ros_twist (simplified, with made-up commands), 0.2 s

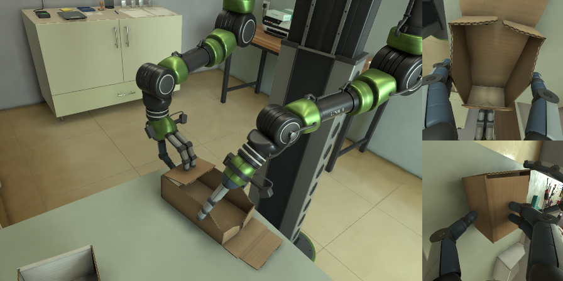R 404 -111 79, 2 67 -74, 2 74 67, 54, tips 0 -36 146, 12 35 147, -12 35 146. L 409 36 68, 0 -31 -95, 100 1 -1, 126, tips 0 76 145, 12 -75 146, -12 -75 146. Base. Camera 861 321 592, -67 -49 -56, -64 76 9

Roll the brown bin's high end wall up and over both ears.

right_twist: {linear: {x: 0.000, y: 0.000, z: 0.000}, angular: {x: 0.00, y: 0.00, z: 0.00}}
right_gripper: {position: 0.053}
right_thumb: {thumb_x: 0.000, thumb_y: 0.000, thumb_z: 0.000}
right_index: {index_x: 0.000, index_y: 0.000, index_z: 0.000}
right_middle: {middle_x: 0.000, middle_y: -0.003, middle_z: 0.006}
left_twist: {linear: {x: 0.000, y: 0.000, z: 0.000}, angular: {x: 0.00, y: 0.00, z: 0.00}}
left_gripper: {position: 0.126}
left_thumb: {thumb_x: 0.000, thumb_y: 0.000, thumb_z: 0.000}
left_index: {index_x: 0.000, index_y: 0.000, index_z: 0.000}
left_middle: {middle_x: 0.000, middle_y: 0.000, middle_z: 0.000}
cmd_vel: {linear: {x: 0.000, y: 0.000}, angular: {z: 0.00}}
